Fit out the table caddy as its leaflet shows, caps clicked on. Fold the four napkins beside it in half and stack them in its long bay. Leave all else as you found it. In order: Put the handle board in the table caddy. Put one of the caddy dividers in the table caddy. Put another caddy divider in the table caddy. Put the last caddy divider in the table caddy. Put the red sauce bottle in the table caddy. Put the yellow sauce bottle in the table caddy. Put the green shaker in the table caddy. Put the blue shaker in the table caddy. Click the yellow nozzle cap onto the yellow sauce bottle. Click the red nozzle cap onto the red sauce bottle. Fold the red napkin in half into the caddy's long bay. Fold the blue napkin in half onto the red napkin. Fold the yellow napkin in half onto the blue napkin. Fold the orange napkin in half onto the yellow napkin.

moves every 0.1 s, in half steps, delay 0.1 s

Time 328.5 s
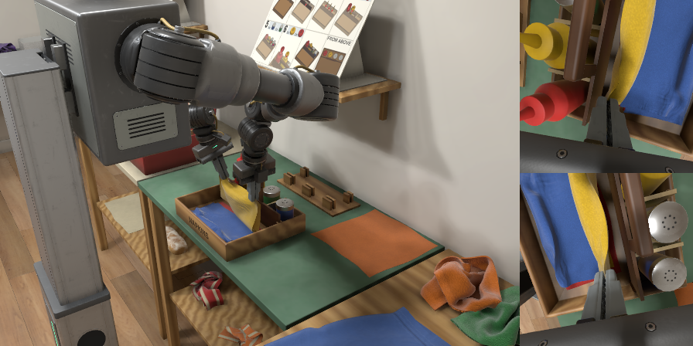C526 R489687577494598517584496554002e526594520 L467688617529596503419526448002e411590657

R503500501
hold
hold
hold
hold
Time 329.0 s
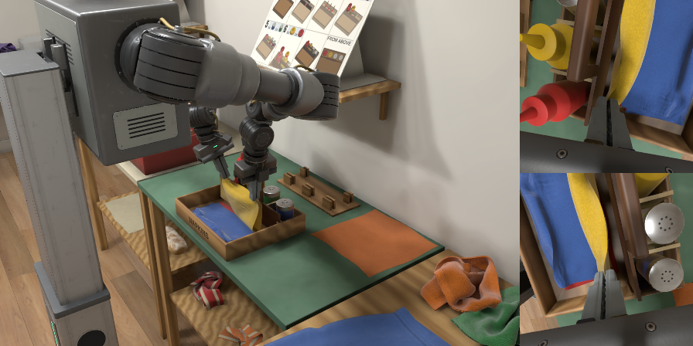C526 R489687578494598517584496554002e526594520 L467688617529596503419527448002e411590657

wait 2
R503498501 L503500501
R504498503501500497500 L504500503
R507498505 L504504503
R509498504502500495500 L503508501
R509498504503500494500 L499512498502500499500
R506502503505500493500 L496514497
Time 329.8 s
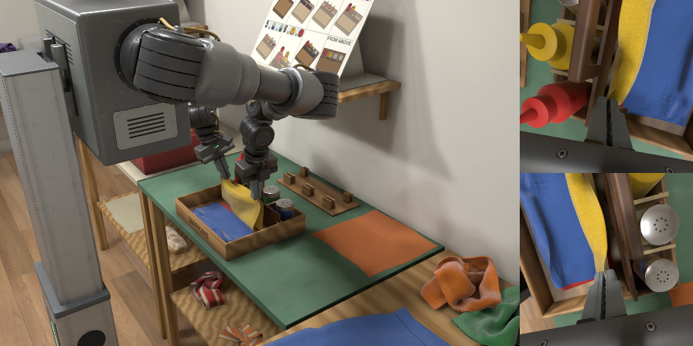C526 R491686579497598518584493554002e526594520 L468690617529596503419527448002e412591657

R503506501505502493500 L491514496503500496500
R496510497505502493500 L487512493
R491512496505500493500 L485512490
R487512493505498493500 L486512491
R486512491503500494500 L486512491501500497500
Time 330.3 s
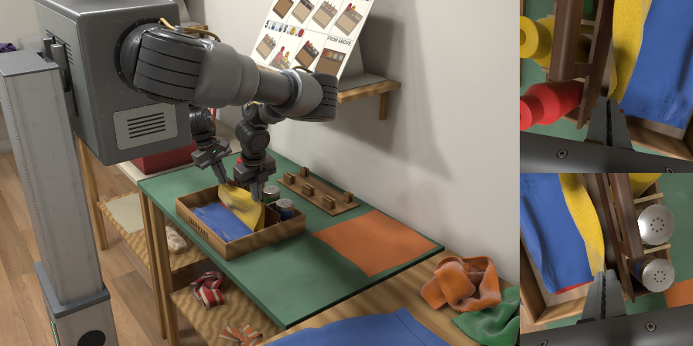C526 R490689579503597522584485553002e525596520 L465693616531595505419529449002e409594656

R485514490503500494500 L486510491
R485514490503500494500 L486510491
R485512490504500495500 L486510491
R485512490504500495500 L485510490502500499500
R485514490503500494500 L486510491
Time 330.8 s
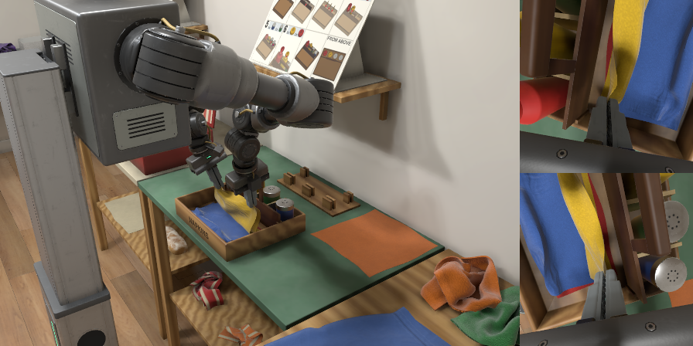C526 R487692576508596526583479552002e523599520 L462696614532595505419530449002e406597656

R484514491503500494500e488510507 L485510490
R484512491503500494500e489508506 L486510491
R485512492e490510503 L486510491501500497500
R485514490503500496500e489514501 L486512491
R485514490504500495500 L485512490
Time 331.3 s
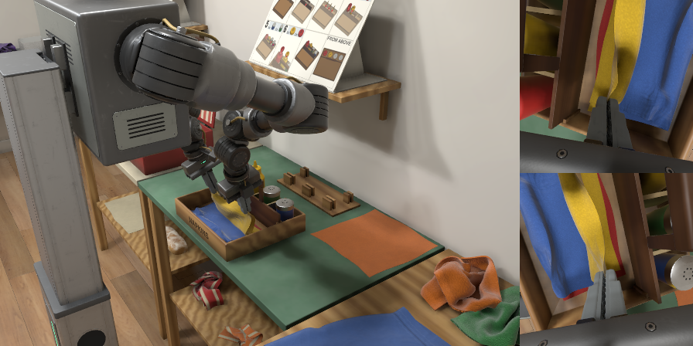C526 R483695574512595528582474552002e520602521 L458699611533594506420531449002e403600655

R484514488504500495500 L488510490
R485514490502500495500 L486510491501500497500
R485514490502500495500 L486510491
R484514491503500496500 L486510491
R484514491503500496500 L485510490502500499500
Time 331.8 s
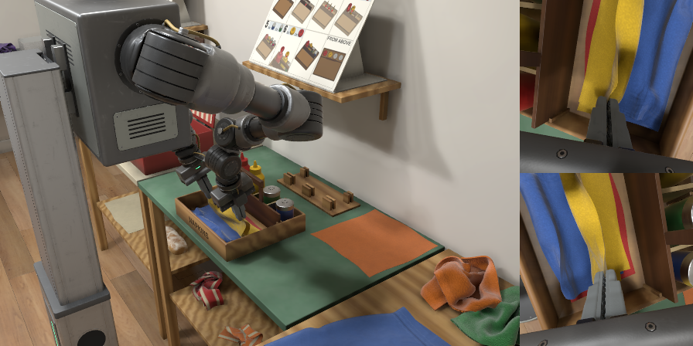C526 R479699571516594531580469551002e517607521 L455702609534594507420533449002e400602654

R486514491503500496500 L486510491
R487514489503500496500e487522493 L486512491
R487514489504500495500e488528486 L486512491501500497500
R486514491504500495500e488530486 L486512491
R486512491503500496500e486522491 L487510493
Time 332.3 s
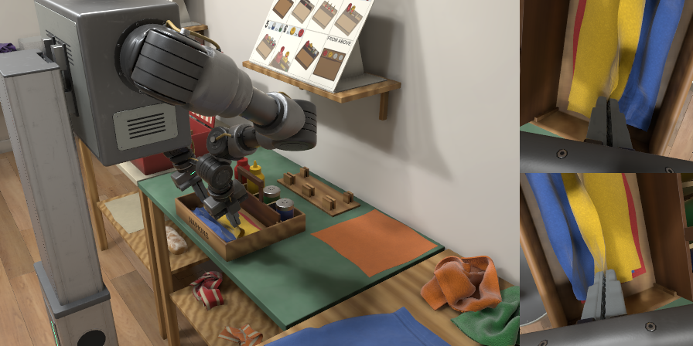C526 R475703569520592533579465550002e514613519 L451705607535593507421534450002e397606653

R489510492501500497500 L490508494
R493508495501500497500 L494506494
R495506496501500497500 L495504496
hold
hold
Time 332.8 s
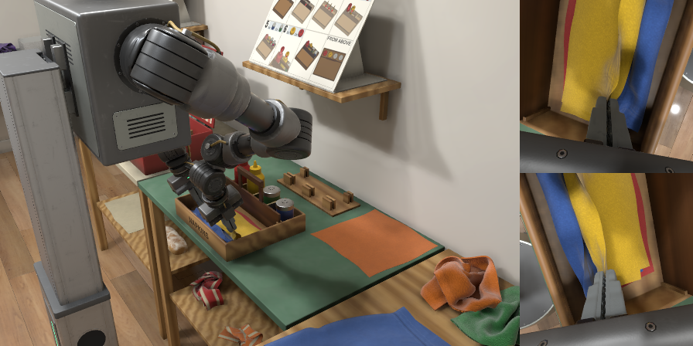C526 R473705567522591534578463550002e511615518 L449706605535593508421534450002e396607652

hold
R495500498499500503500 L499500498
R491500496
R489500492497500504500
R489500492497500504500
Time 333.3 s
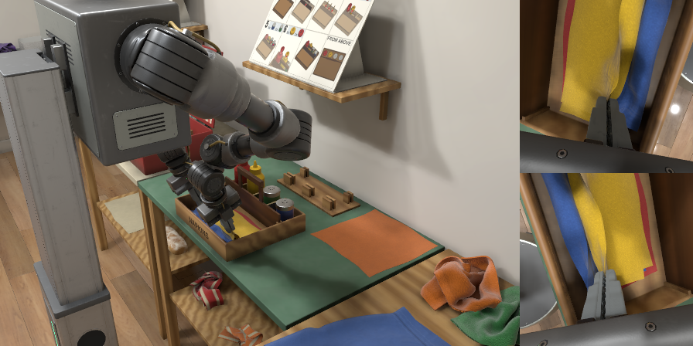C526 R471705566520592533579464550002e511615518 L449706605535593507421534450002e396607652

hold
hold
L500500500
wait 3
R499500498500500500516 L500500500502500499515
hold
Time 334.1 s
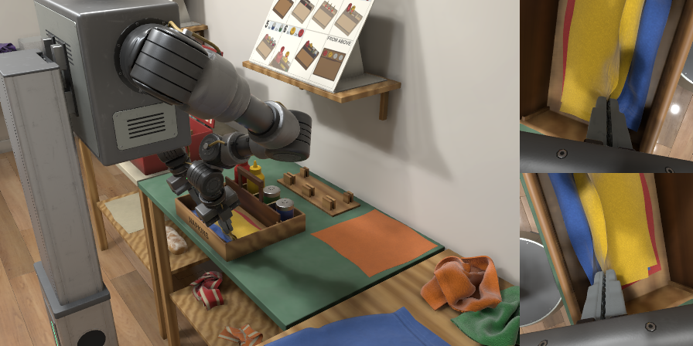C526 R470705566519593533579466550002e511616518 L449706605536593508421535450002e396607652

L499500498500500500500
hold
hold
hold
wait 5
R500500500499500503500 L497500499499500503500
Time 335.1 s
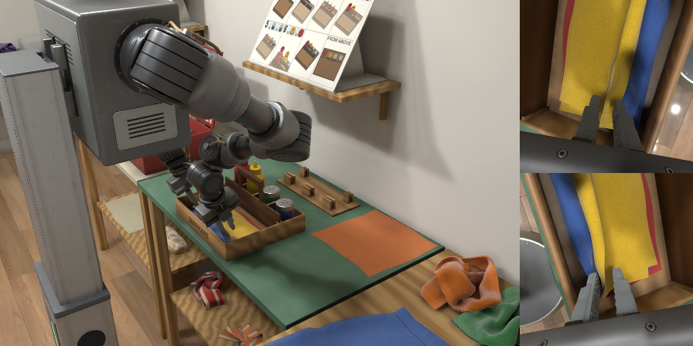C526 R470705566519593533579466550018e511616518 L449706605536593508421535450017e396607652

R499500498497500506500 L496500497497500504500
R499500498497500506500 L495502496497500506500
R496500497495500507500 L493502495495500507500
R495500498495500507500 L493502495493500508500
R496500497495500507500 L493502495494500510500
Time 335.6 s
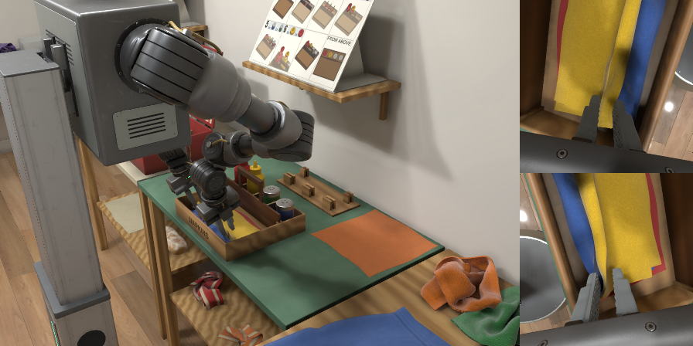C526 R470705565514595529581472551018e512615517 L447707604531595504419528448017e398606652

R496500497496500509500 L493502495496500509500
R496500497494500510500 L493500495496500509500
R495500496494500510500 L492498493494500510500
R496498497493500508500 L494496494494500510500
R496498497495500507500 L494496497493500508500
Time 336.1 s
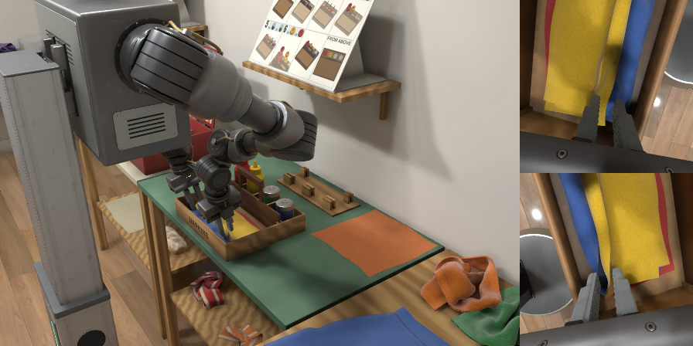C526 R469705565507597524583481553018e514615516 L445707603523597500417519447017e402605653

R495498498496500509500 L494496497495500507500
R496498497496500509500 L494494497496500509500e520490503
R496494497495500507500 L495488496496500509500
R496490497495500507500 L496484497
R496486497497500506500 L496480497
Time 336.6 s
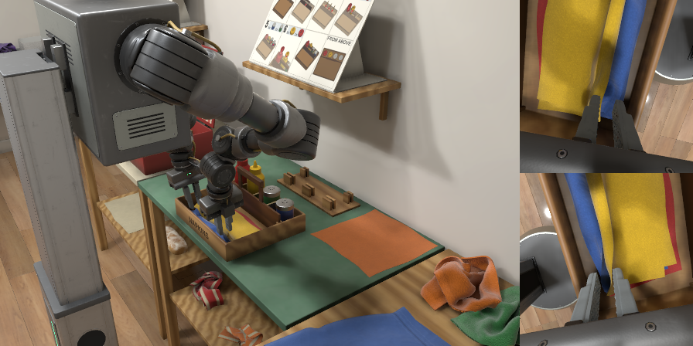C526 R468704564500598520584489553018e515614516 L444704602516599496416511447017e405602654

R497480499 L496476497498500501500
R497476499 L497474499
R499474498498500501500e507482510 L500474500
R503474501e510480510 L503474501499500503500
R506474503499500503500 L506476503
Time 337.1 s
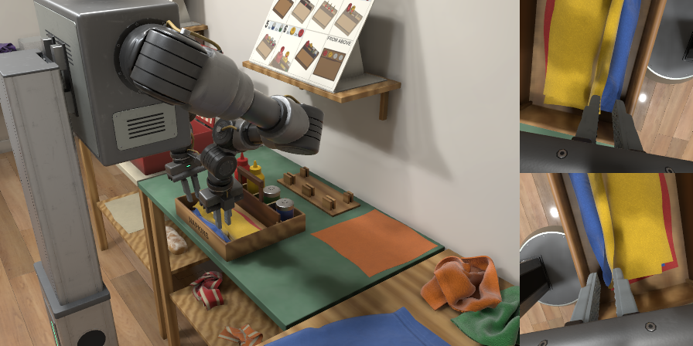C526 R467698564498598519584492553018e517610517 L443698602515599495416510446017e406598655

R510474506497500504500 L512476505497500504500
R513476507497500504500 L513476507497500506500
R514478509497500504500 L514476509497500506500
R513478507497500504500 L513478507497500506500
R513478507496500505500 L513478507
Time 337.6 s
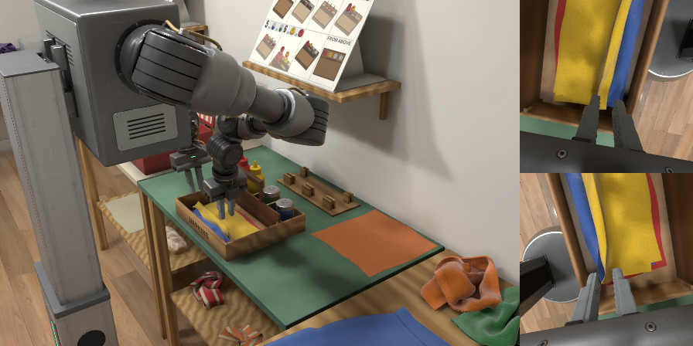C526 R471692566495598517584496553018e521606518 L447692604511599492416505446017e410593657

R511478508 L511478508498500505500
R511478508497500504500 L510480506498500505500
R509482504497500504500 L510482506497500504500
R509488504 L507486505
R505492504 L506490503498500501500
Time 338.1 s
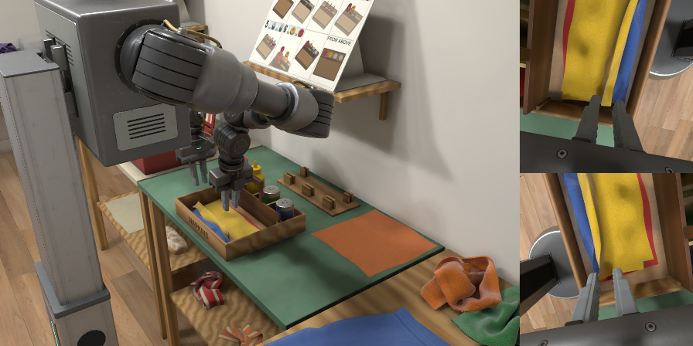C526 R473687567491599515585499553018e523602518 L449687606508599490416501446017e412589658

R501494502501500502500 L503496501
hold
hold
hold
R501506502 L502504499
R501512506498500501500 L504510500499500503500
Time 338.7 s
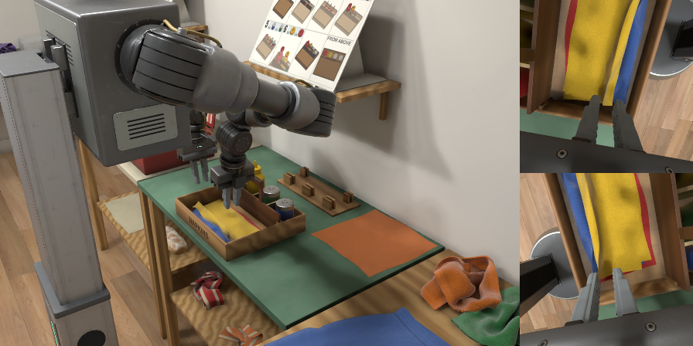C526 R473686568491598515585500553018e523602518 L450687606507599490416501446017e413589658

R501518511 L510518502
R503522514 L513524502
R505530518498500501500 L515530503498500501500e516510492
R505534522499500503500 L517534502e518514488
R505536522499500503500 L517536502499500503500
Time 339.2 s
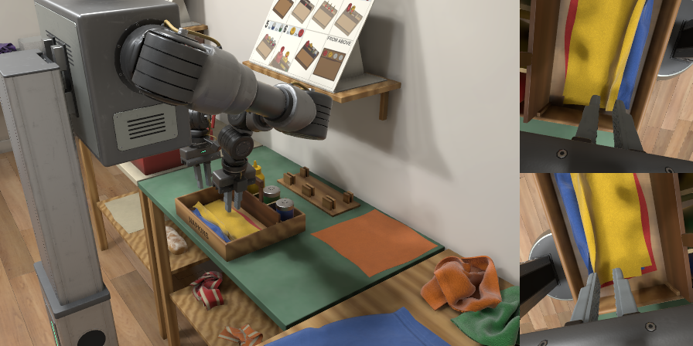C526 R474692571490599513585502553018e520605519 L453692606506599489416499446017e416592656

R505534522 L516536500499500503500
R503536519499500503500 L516536500
R503536514 L510538502498500501500
R502534508499500503500 L504536500499500503500
R499530503 L500530500499500503500
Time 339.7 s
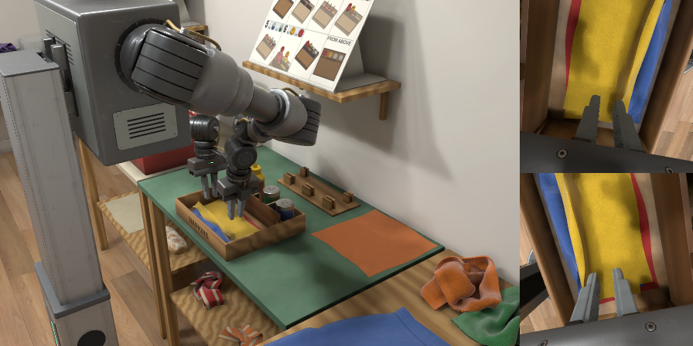C526 R475702576487598512584504553018e514609521 L456702607504599488416497446017e420598652

R500524500 L499522498
R499516498500500500500 L500514500
L500506500
hold
R500500500
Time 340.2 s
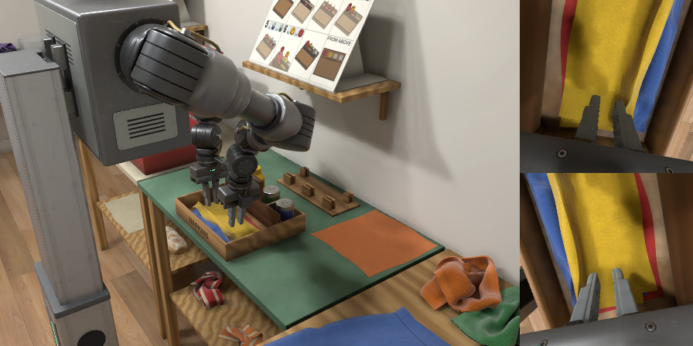C526 R475706576487598512584505553018e513611521 L456707607503599487416495446017e420600651

L500500500
hold
R497500499 L499500498498500501500
R496500497498500501500 L496500497
R493500495 L494502497
R491502496499500503500 L490502494499500503500
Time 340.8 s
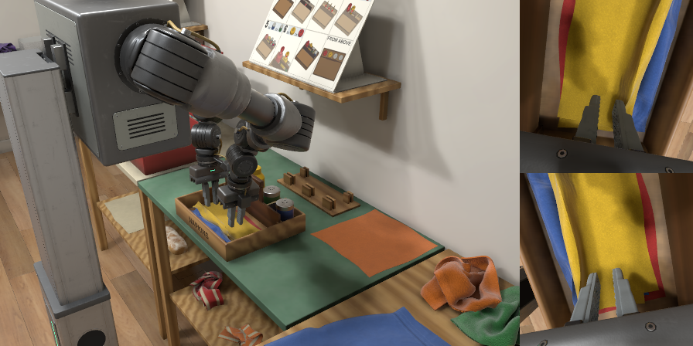C526 R474707576486598511584506553018e512611521 L455707606502599487416495446017e420600651

R490502494 L489502492
R492502493499500503500 L491502491
R489500492 L489502492498500501500
R489500492498500501500 L490502494
R490502494498500501500e499498503 L490502494499500503500
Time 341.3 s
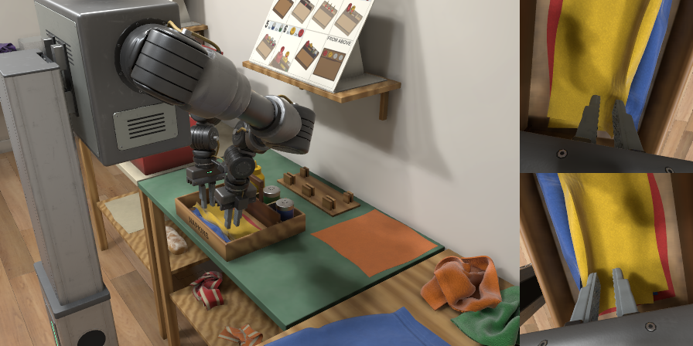C526 R472707574485598510584508553018e512612520 L453708604501599486416493447017e419601651

R490502494499500503500e499498503 L490502494499500503500
R490500494499500503500 L490502494499500503500
R489500492499500503500 L490502494499500503500
R489502492 L489500492
R489500492498500501500 L489500492498500501500
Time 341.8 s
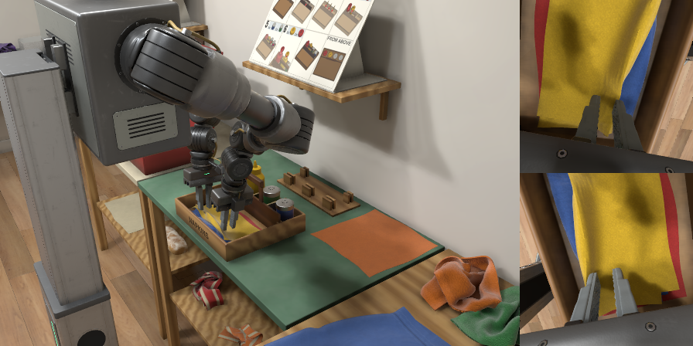C526 R469707573483598510584510553018e512613520 L450708603499599485416491447017e419601651

R489500492497500504500 L489502492496500502500
R487500493 L489502492
R490502494 L489500492499500503500
R490500494498500501500 L489500492499500503500
R489500492 L489500492499500503500
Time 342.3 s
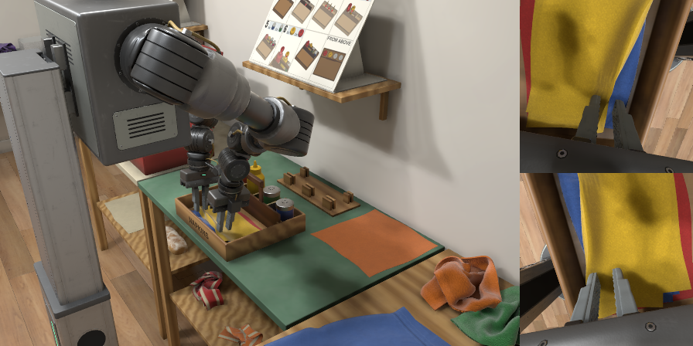C526 R466708571481598508584512553018e511613520 L447708601497599483416488447017e418602651

R489500492499500503500 L490502494
R492502493499500503500 L490502494499500503500
R494500497 L493500495
R496500497 L496500497
R496500497
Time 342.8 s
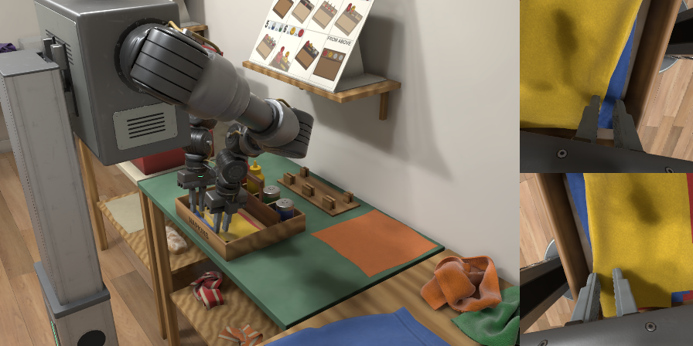C526 R464708570480598508584513553018e511614519 L445709600495598483416487447017e418602650

hold
hold
L500498500
R503494501 L500496500
R504490503501500497500 L500490500
R505484502503500494500 L502484499501500497500
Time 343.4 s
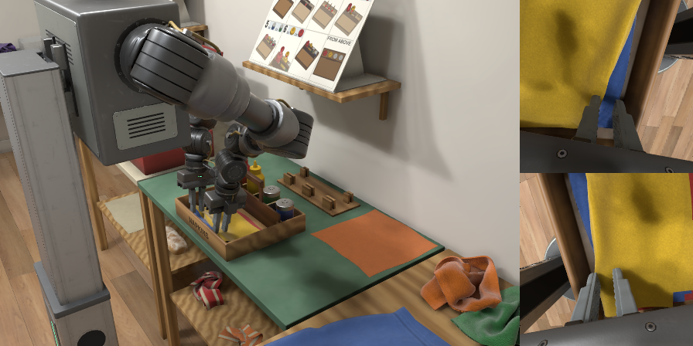C526 R464707570480598508584513553018e511614519 L445708600495598483416487447017e417602651

R507480501505500493497 L502480499
R514482501507500492500 L502474499501500497500
R521490500506500490496 L503470501503500496500
R527496499508500489500 L505468504503500496500
R527500499508500489500 L506470503504500495500
